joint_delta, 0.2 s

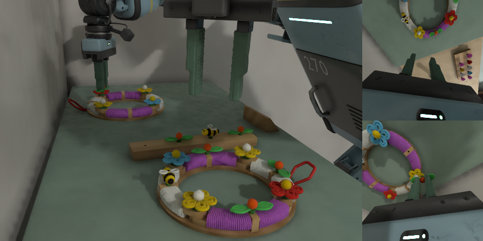R joints 133 31 -106 75 -78 82 -121, 623 -219 104, 0 1 -100, 30 95 1, 13. L joints 139 63 -86 116 105 -103 116, 444 304 220, 1 0 -100, -87 49 -1, 36. Torso joints 325. Base. Camera 533 656 305, -13 -93 -33, -99 14 2

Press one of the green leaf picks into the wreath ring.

R482516512419489515269487 L500500500499500500500500
